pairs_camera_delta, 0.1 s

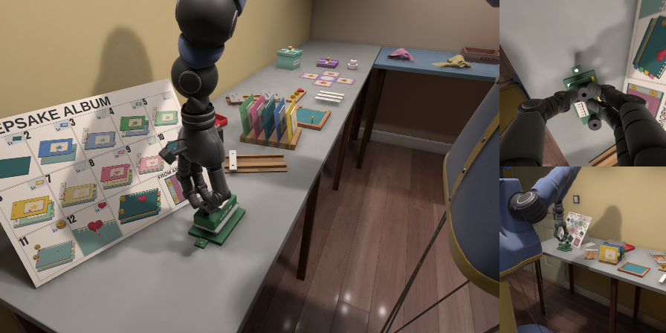R -93 72 662, -1 84 54, -69 -39 61, 13, tips 0 -19 176, 15 17 177, -15 17 177. Base. Camera 509, 1 -84 -54

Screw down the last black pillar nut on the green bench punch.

position x=-1 y=+0 z=-1 rotation rx=+0.1 ry=+22.1 rz=+13.7 grip=-13 thumb thumb_x=+0 thumb_y=+8 thumb_z=-3 index index_x=+0 index_y=-4 index_z=-1 middle middle_x=+0 middle_y=-7 middle_z=-3 | base forward=+0 left=+0 turn_left=+0.0
